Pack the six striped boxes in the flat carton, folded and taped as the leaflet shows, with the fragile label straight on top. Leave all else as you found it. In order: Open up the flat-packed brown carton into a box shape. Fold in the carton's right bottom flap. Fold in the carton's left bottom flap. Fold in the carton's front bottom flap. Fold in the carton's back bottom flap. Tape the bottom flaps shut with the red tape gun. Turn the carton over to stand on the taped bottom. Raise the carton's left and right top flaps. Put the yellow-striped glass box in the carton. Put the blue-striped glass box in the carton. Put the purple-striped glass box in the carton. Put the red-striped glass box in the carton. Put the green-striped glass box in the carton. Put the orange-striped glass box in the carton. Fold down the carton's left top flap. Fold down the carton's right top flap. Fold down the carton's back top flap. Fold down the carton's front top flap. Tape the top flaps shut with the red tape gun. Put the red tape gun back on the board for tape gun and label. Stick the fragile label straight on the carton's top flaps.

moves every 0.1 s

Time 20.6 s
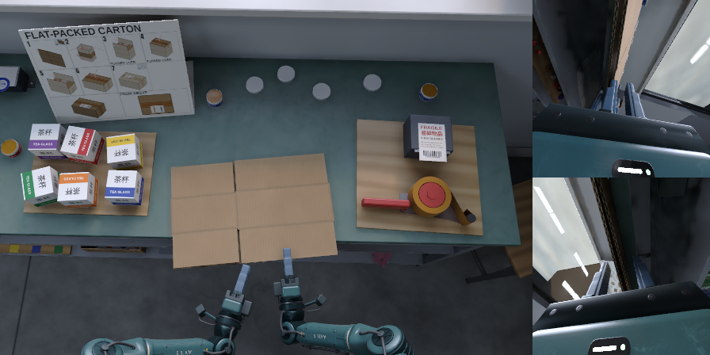C572 R518810298492500600503600500041e572753234 L492804286530514594499401515014e416751229

R499500509
R500500504
hold
R500500500
hold
R500500500500500500467
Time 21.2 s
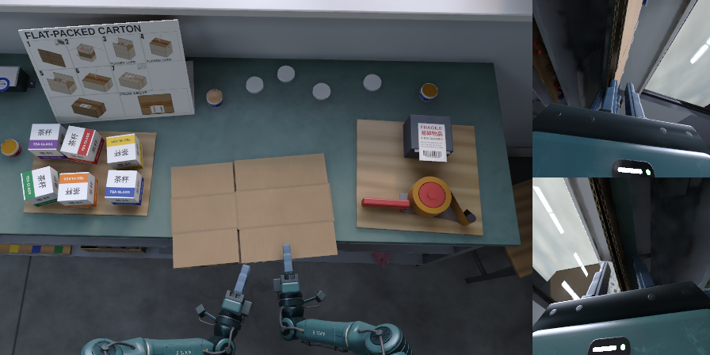C572 R518810299492500600503600500041e571753235 L492804286530514594499401515014e416751229

hold
hold
hold
hold
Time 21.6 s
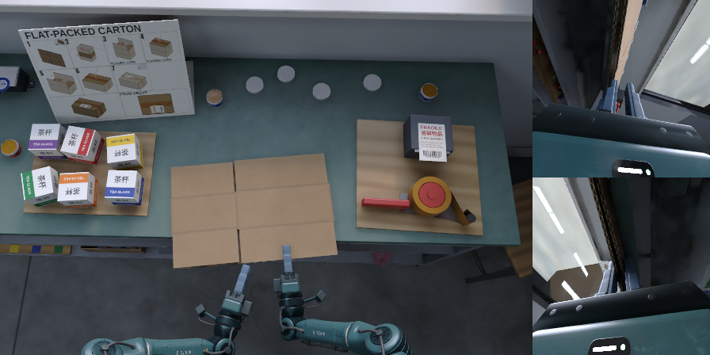C572 R518810299492500600503600500012e571753235 L492804286530514594499401515014e416751229

hold
hold
R500500500498500500500
R500500500496500500496
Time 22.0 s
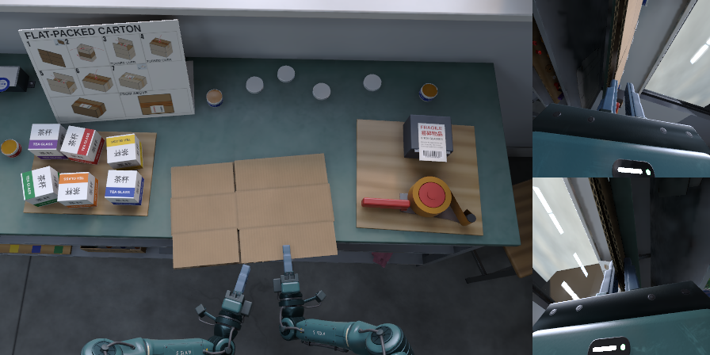C572 R518810299492501600503600499012e571753235 L492804286530514594499401515014e416751229

R500499501494500499500
R500498501491500499500
R500498501489500499500
R500498501489500499500
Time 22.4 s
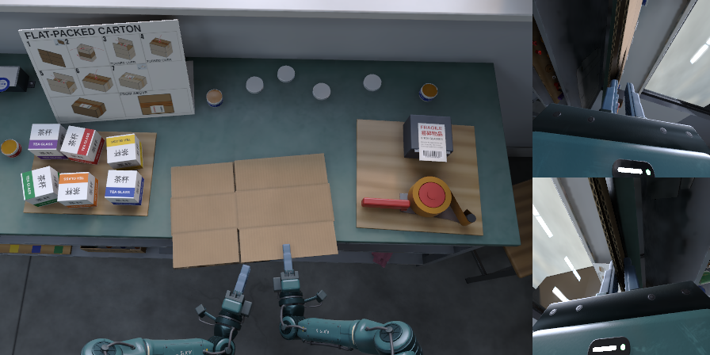C572 R518809299492511599504599489012e575750236 L492804286530514594499401515014e416751229

R499500501491499499500
R499501501493499499500
hold
hold
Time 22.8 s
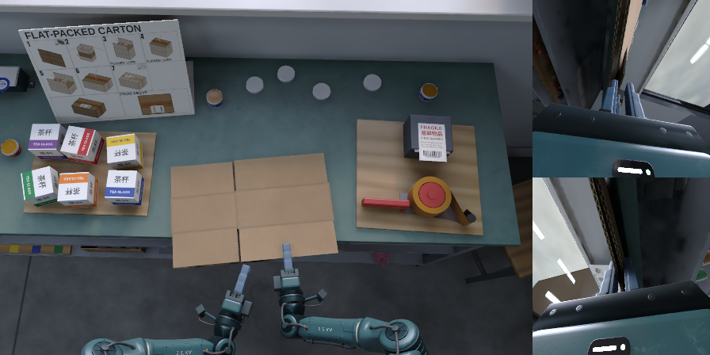C572 R518808300492516598504599484012e577747237 L492804286530514594499401515014e416751229

hold
L500500501
L501500502
L502500505
L502500508
L503501511
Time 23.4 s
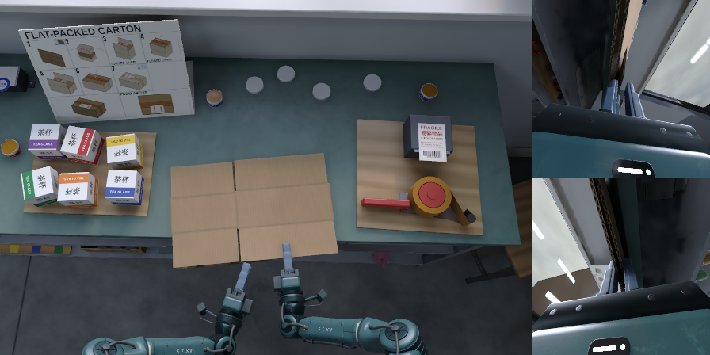C572 R518808300492516598504599484012e577747237 L493804288530514594499401515014e417751229

L504501513e509498505
L505501515e510498505
L504502515e510499504
L504503514500499500500e509500503
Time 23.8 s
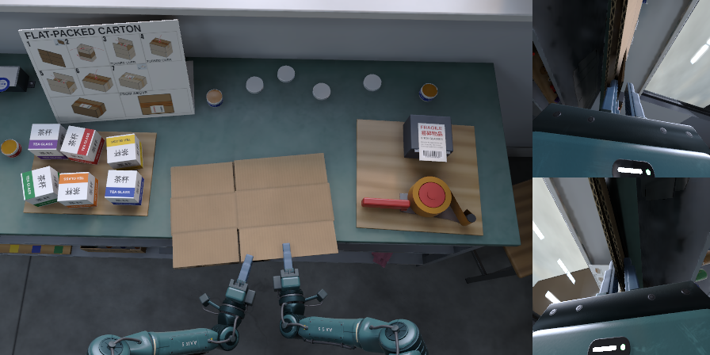C572 R518808300492516598504599484012e577747237 L495805293530514594499401515014e420750231

L503502512
L503501509
L502501506
L501501503
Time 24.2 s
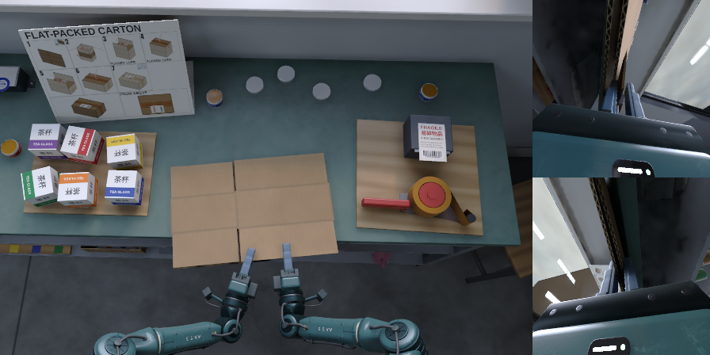C572 R518808300492516598504599484012e577747237 L496805298529514595499401515014e423751232

hold
hold
R500503500497500499528 L500500500500500500486
hold
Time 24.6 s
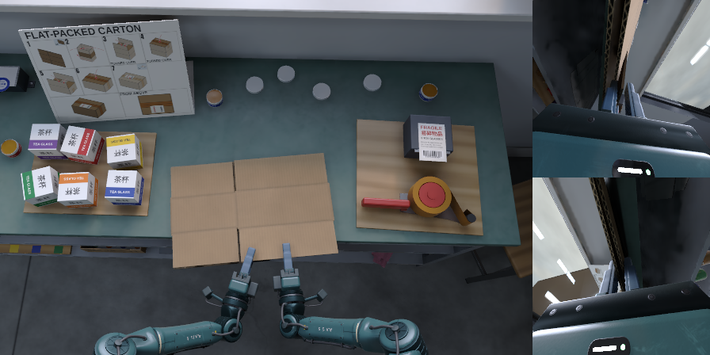C572 R518809299492517598505598483017e577747237 L496805298529514595499401515012e423751232

hold
L500500500
hold
hold
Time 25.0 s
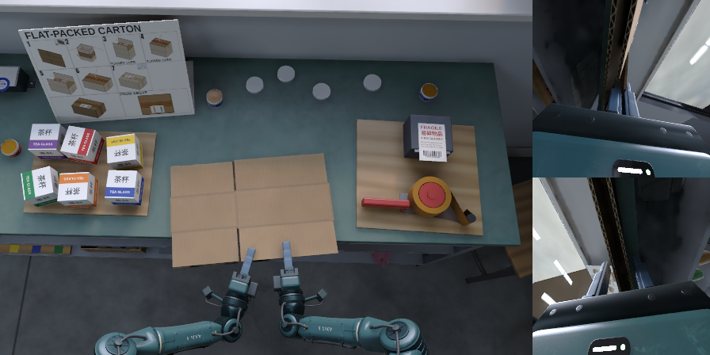C572 R518809300492519598505598481040e577747237 L496805298529514595499401515003e423751232

R500499497
R500498492
R501497485
R502495478500499500500
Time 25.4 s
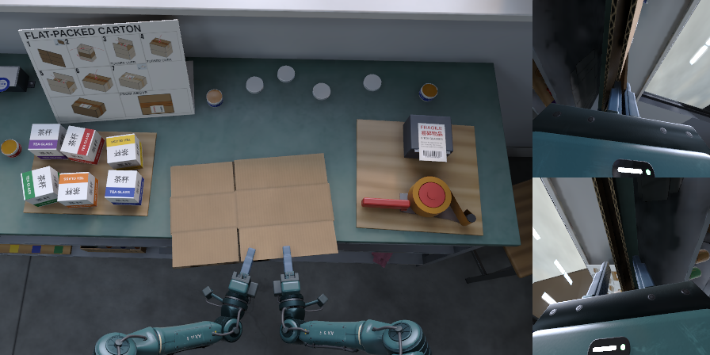C572 R518808296492519598505598481040e579747237 L496805298529514595499401515003e423751232

R499496475501497501500e508499497 L500500501497500500500
R495498478503495502500 L500499501493500500500
R491501486505491502500 L499497502489500499500
R486505492506487502500 L499495503484500499500
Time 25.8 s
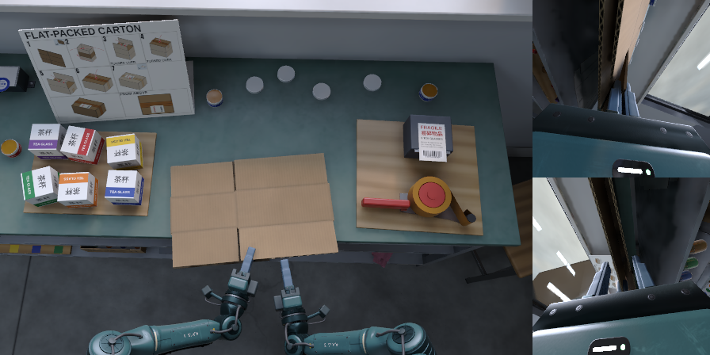C572 R516807287481514597505599486040e581747235 L496804298529523593497403525003e421749233

R484508497507485503500 L499495504481500499500
R483508500507485503500 L499495505480500499500e489476513
R484507502506487503500 L498496505479500499500e492474514
R485506504504489503500 L498497505480500500500e494474514
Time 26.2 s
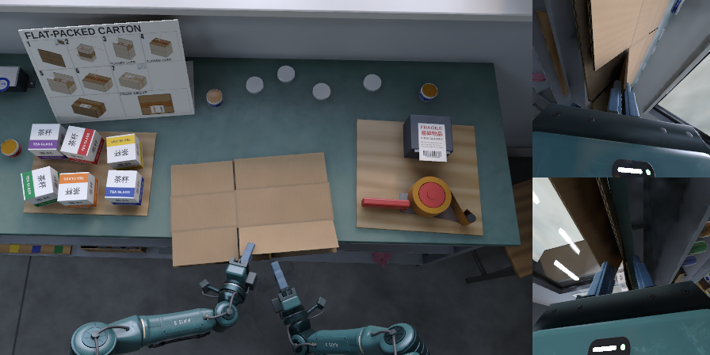C572 R509810287462504592501600497040e578749235 L496800300531545584495413549003e416740237

R486505508503492502500e493506499 L499498504483500500500
R488503513503495501500e493506498 L499499503487499500500
R490502515501497500500 L499501501492499500500
R490501517
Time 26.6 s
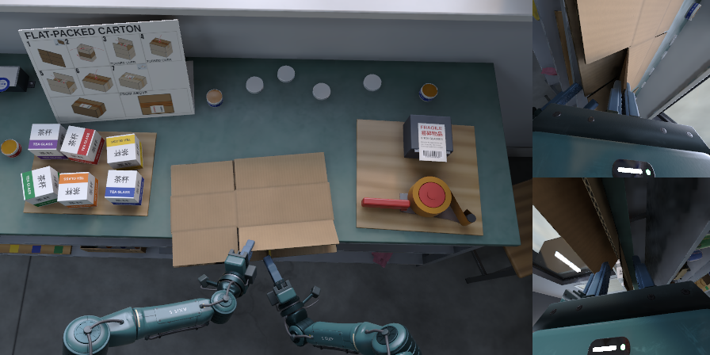C572 R504811292455500589500600500040e574751235 L496799301532555578494419559003e414734241

R492500517
R494500513
R497500507500500500500
R499500502
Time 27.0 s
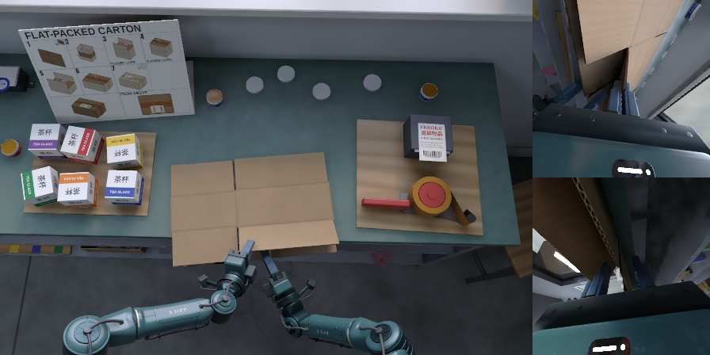C572 R501811297455500589500600500040e571751236 L496799301532555578494419559003e414734241

hold
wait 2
R500500500500500500460
hold
L499504499497500501500
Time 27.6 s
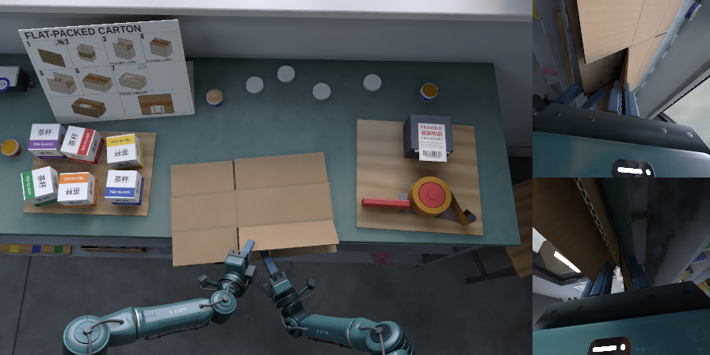C572 R501811297455500589500600500026e571751236 L496799301532555578494419559003e414734241

hold
hold
hold
hold
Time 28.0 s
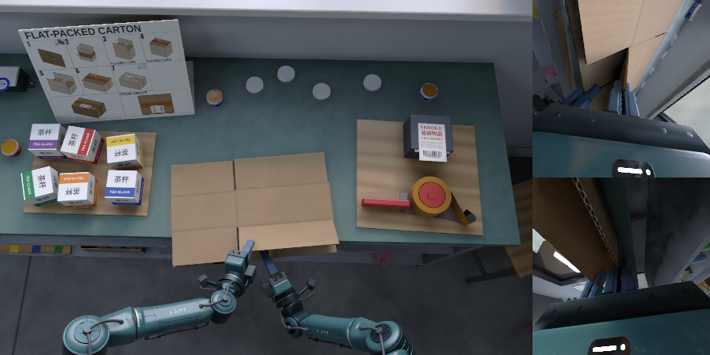C572 R501811297455501589500600500003e571751236 L496799301532555577495420559003e414734241

hold
L499500499
R500498501 L498492499499500501500
R500497501 L495478498502499501500
R501496501 L492462496506500501500
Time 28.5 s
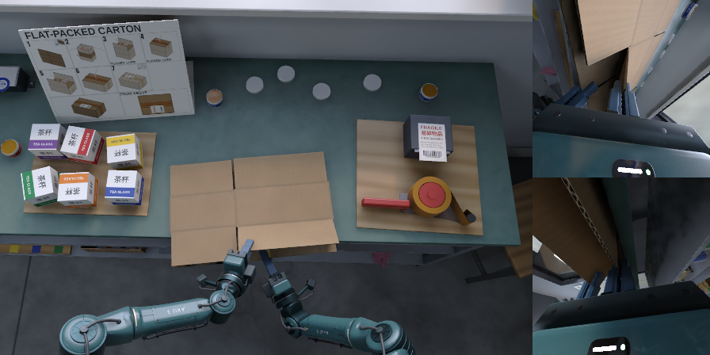C572 R501811296454500589500600500003e571751236 L495794301531554578495419558003e413732241

R502494501 L486452495509500501500e478479500
R503492502 L480449494511500501500e474476498
R503490503 L474450494511500502500e469478493
R502490503 L468453493511500502500e465479488
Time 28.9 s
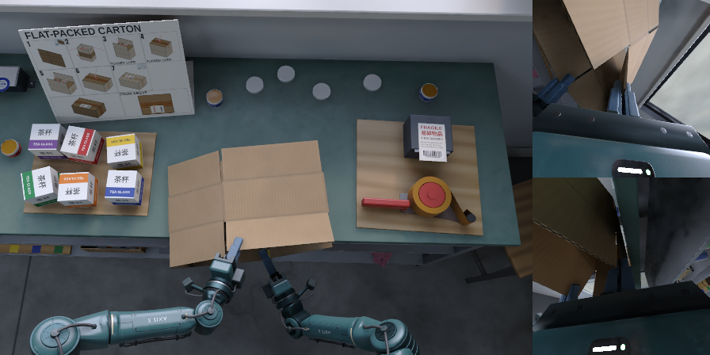C572 R501808296454501589501600499003e573749237 L488773299531541586495411544003e402723240

R502491503 L462458494512500502500
R502492502 L457464494512500502500
R503491502500501501500 L453469495510500502500
R502489500498500501500 L452473497507499502500e462481469
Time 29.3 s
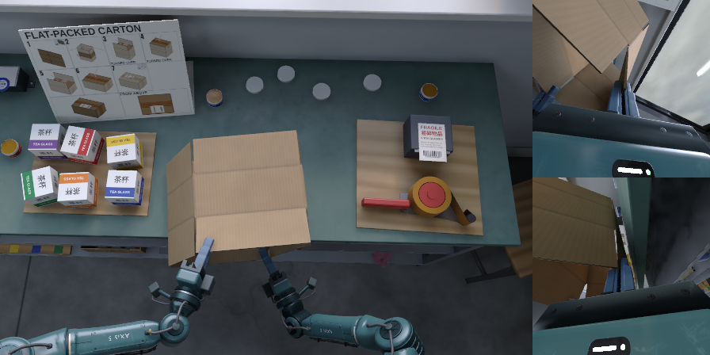C572 R501805296454502589501600499003e575747238 L470757296530526592496404529003e385717229

R502482498494500500500 L454474501501499501500e466474469
R503474494491500500500 L459472506493498501500e471466472
R504465492488499499500 L466469510488498500500e479461478
R507459492485499499500 L474468513484497499500
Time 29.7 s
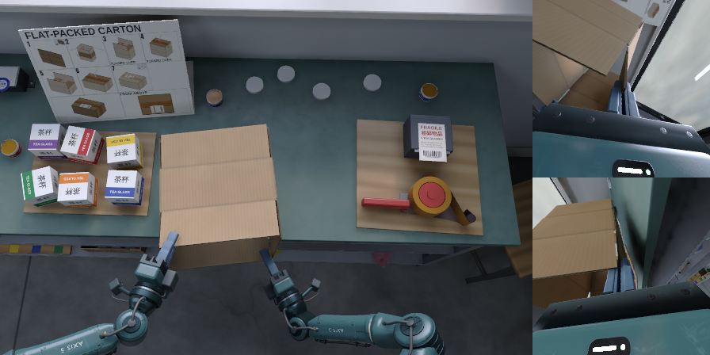C572 R502795294453516587504599484003e585737240 L453744298530532590494406535003e372703217

R509456492483498498500e531454504 L483469515482497498500
R510454492483498498500e527449503 L491471516481497498500
R510455492484499498500e524449500 L498474516481497498500
R510456492485499499500e520453496 L500477516480498498500
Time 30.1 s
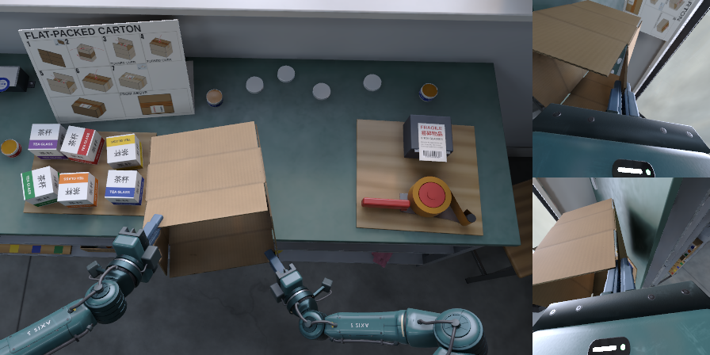C572 R507777290452540578510591459003e597716242 L448731305529552580488419557003e374686217

R510460492488499499500e516456494 L501480516480498498500
R510463492491498499500 L503483515480498498500
R508472494495499500500 L504488511485498498500
R504486498 L503495505493499500500
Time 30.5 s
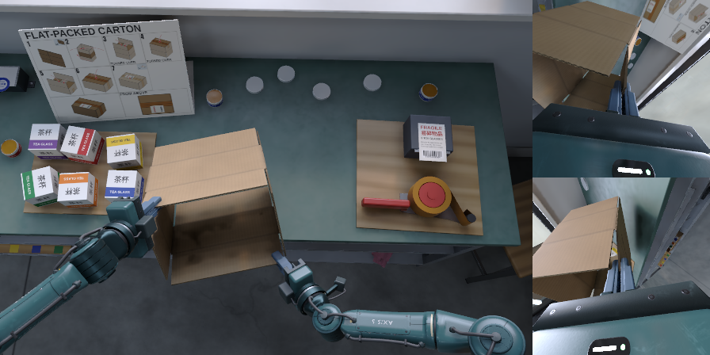C572 R511763286452554569514583446003e604699238 L450723312530570565483437576003e382674222

L500501501498500501500
L499502499
hold
L500501499
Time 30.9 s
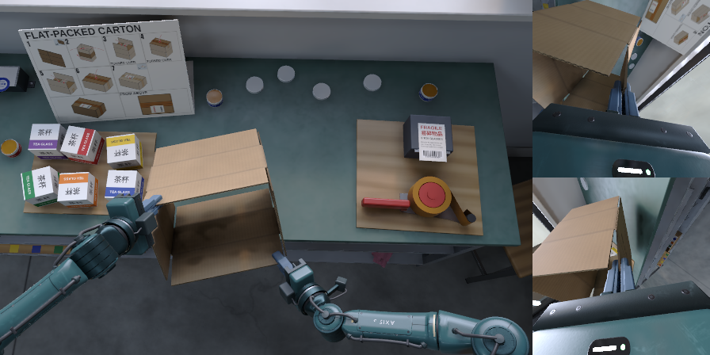C572 R511762286452554569515583446003e604698238 L450723312530571564483438577003e382674222

hold
R501498502
hold
hold
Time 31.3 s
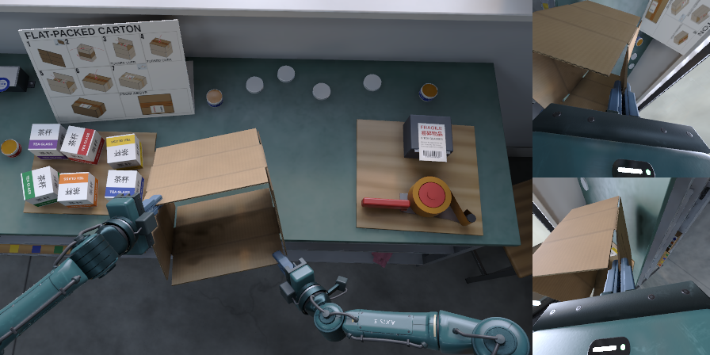C572 R511762287452554569515583446003e604698238 L450723312530570564482438577003e382674222

hold
R506487498499500501500 L501498506491499500500
R511476494496499500500 L504495512483498499500
R514472494495498500500 L507495514481498498500
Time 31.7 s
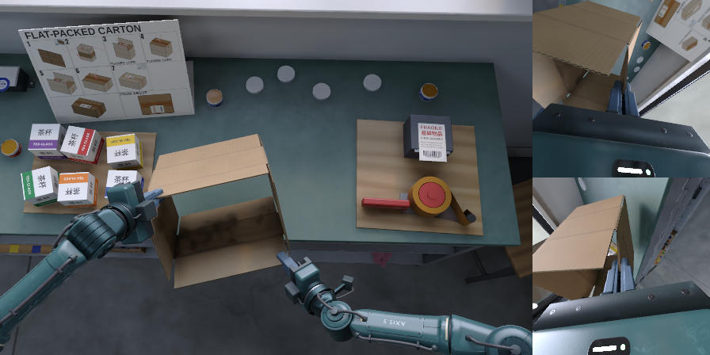C572 R514756285451558565517579441003e607693235 L451721315532579553480451585003e386674226

R515474495496498500500e518483477 L506499513481498498500
R517476496496498501500e519492474 L503503511481498498500
R521479498496499501500e520496472 L501507509481498498500
R525481501496499501500e519498471 L499512506481498498500
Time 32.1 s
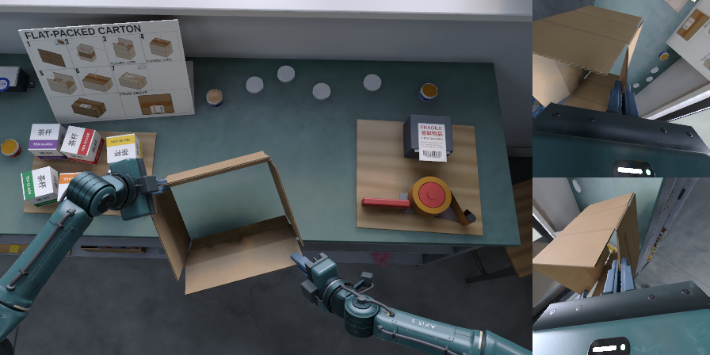C572 R522748283450566557521573434003e613685225 L452723320536588530475478594003e396676236

R528483503497499502500e518503470 L497515503481498499500
R530485505497499502500e518507470 L497519500481498499500
R531488507497499502500e517516473 L499521497481499499500
R533491508497500502500e514519476 L501523492482499499500
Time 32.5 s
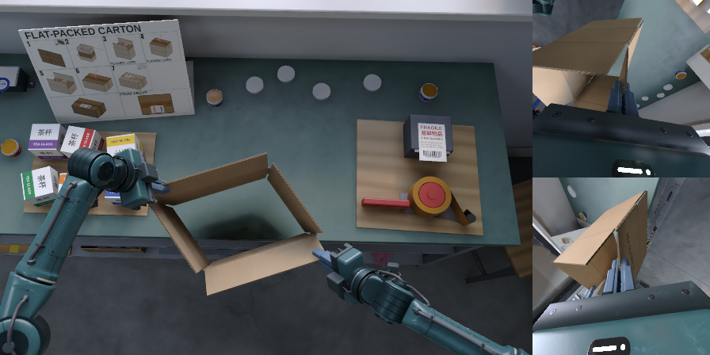C572 R534743285448570548524566429003e620686214 L451731320540591507472505596003e407683243

R535495508497500502500e514521476 L504522486484499499500
R539496504499501502500 L508518476488500500500
R544498499 L514512466491500501500
R543498493502502502500 L518506461e478492488
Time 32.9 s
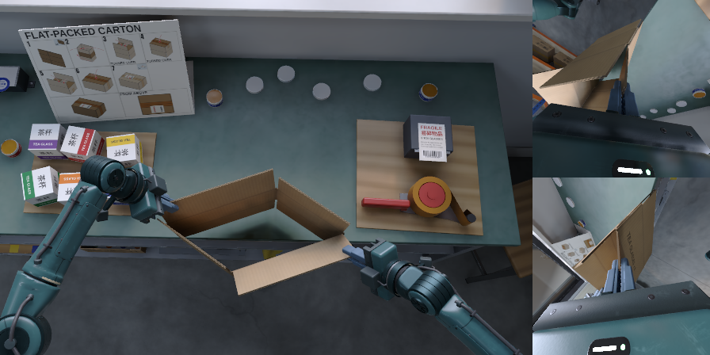C572 R551742285446572543525563426003e626693203 L456737309543590494470520593003e405686244

R539499489502502501500 L521502462e482490489
R528499486500502501500 L521501474e493492494
R517499485497502500500 L520501486e505493501
R504497486492503498500 L518501501
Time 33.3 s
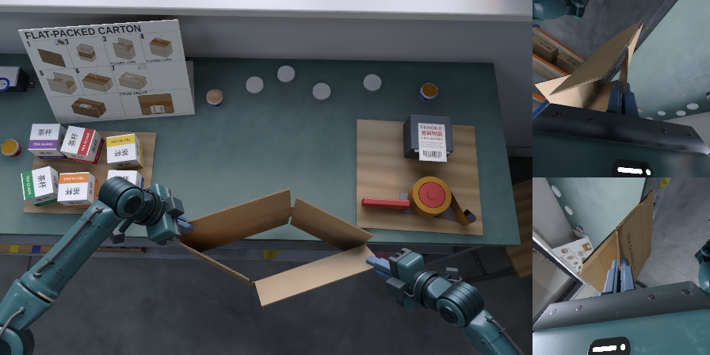C572 R561741279448575540525559423003e628699192 L465738300542590494471520593003e400683240

R492495487487502497500 L518501511
R483495490484501496500 L519501516499501501500
R478496492484501496500 L520500516
R476497494484502496500 L520500514
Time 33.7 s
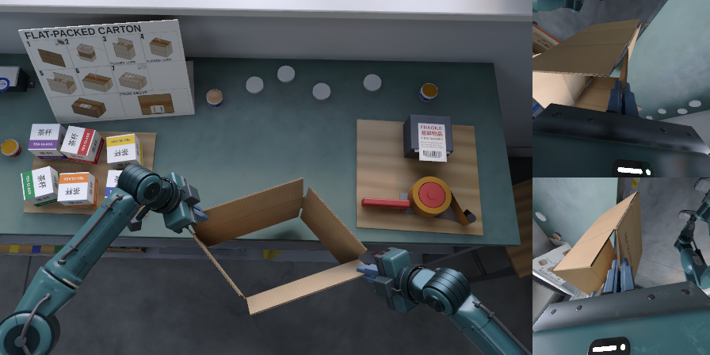C572 R554739274454586520529537412003e626693201 L473738307542591494470520593003e410684245

R477497496485502496500 L520499512
R482498499488502497500e487482527 L516499509
R488500500492502498500e490487518 L512499506
R494500500497501499500e495494508
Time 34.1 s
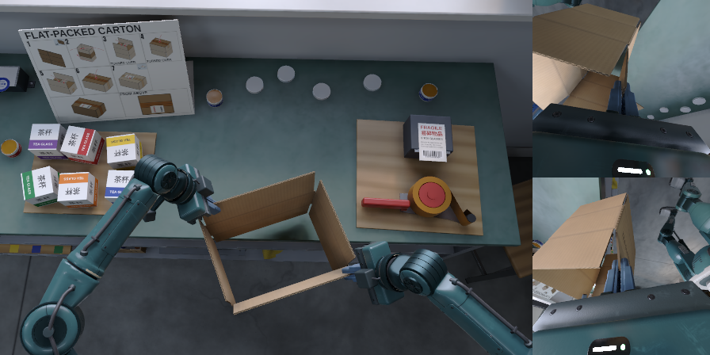C572 R547738273458591507530520407003e621686213 L479738310541591493471520593003e419686248

Re499497501
R500500500
hold
hold
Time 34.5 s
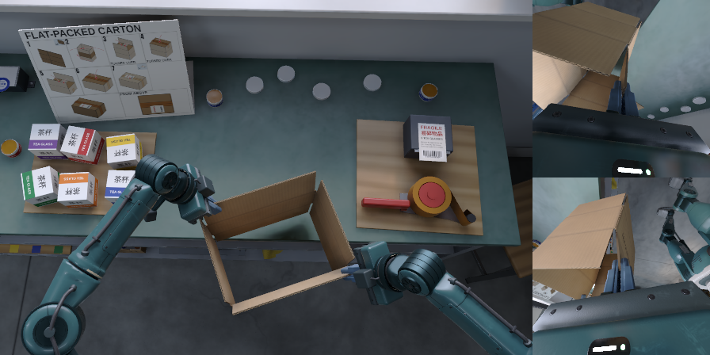C572 R547738273459591507530521407003e621685213 L479738310541591493471520593003e419686248

B505503499
B513509497
B523516495
B532522494
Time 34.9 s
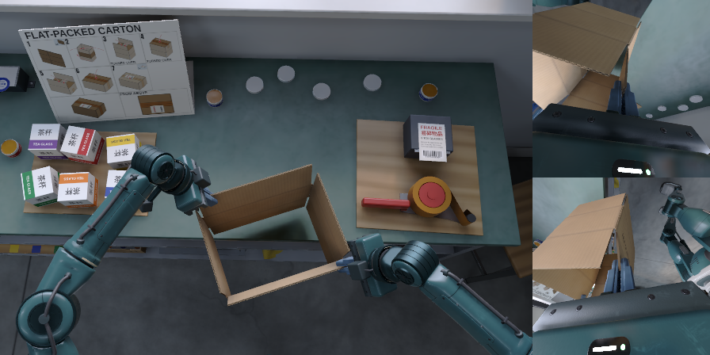C572 R544738279458591508529521407003e617685217 L476737317541591493472520594003e416686254

L499501501 B540527492
B546530490
B549533489
B551534490
